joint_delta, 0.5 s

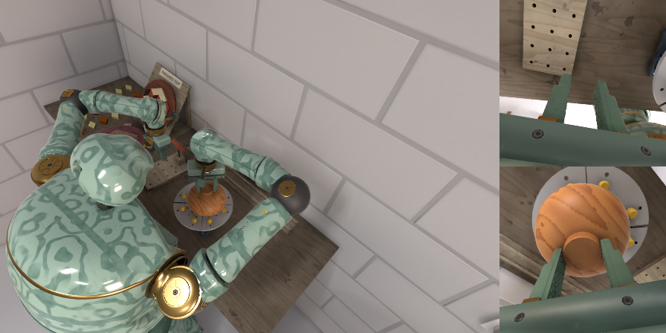R joints 128 19 -99 113 143 -96 73, 387 -30 224, -1 -1 -100, -72 69 0, 43. L joints 105 55 -81 126 141 -122 -80, 410 220 192, 0 0 -100, -24 -97 0, 29. Torso joints 258. Base. Camera -29 -420 992, 58 33 -75, 59 -80 10

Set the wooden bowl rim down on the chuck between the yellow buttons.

R470469491488455527508490 L499500501500500501499500 B500500500
